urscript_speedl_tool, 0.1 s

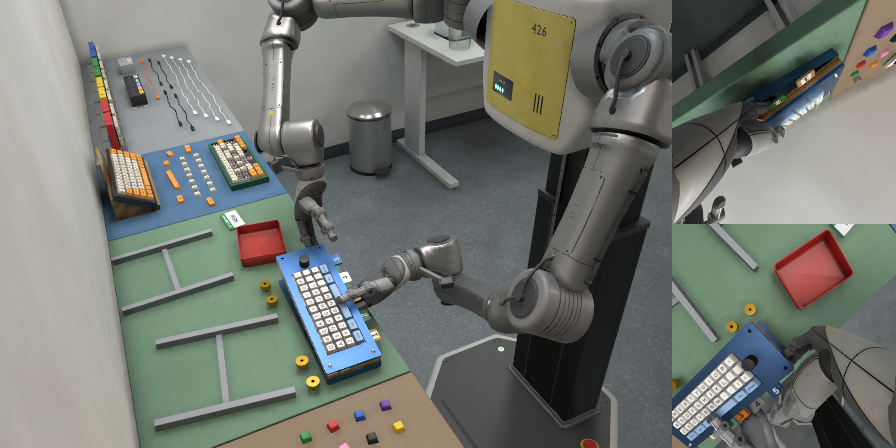R -78 750 1011, 39 61 -69, -37 79 49, 77, tips 11 4 134, 25 97 135, 7 97 135, -11 44 71. L -34 742 869, -73 -57 -38, 59 -81 8, 43, tips 26 -88 116, 35 -142 117, 6 -153 123, -23 -143 118. Base. Camera 854, -4 57 82, 100 7 0

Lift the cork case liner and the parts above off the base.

speedl(in_tool([0.000, 0.000, 0.000, 0.00, 0.00, 0.00]), a=5) # right
rq_move(70) # right
set_thumb([0.000, 0.000, 0.000]) # right
set_index([0.000, 0.000, 0.000]) # right
set_middle([0.000, 0.000, 0.000]) # right
set_ring([0.000, 0.000, 0.000]) # right
speedl(in_tool([0.000, 0.000, 0.000, 0.00, 0.00, 0.00]), a=5) # left
rq_move(150) # left
set_thumb([0.000, 0.000, 0.000]) # left
set_index([0.000, 0.000, 0.000]) # left
set_middle([-0.006, 0.016, 0.013]) # left
set_ring([0.000, 0.010, 0.010]) # left
set_base([0.000, 0.000, 0.00])
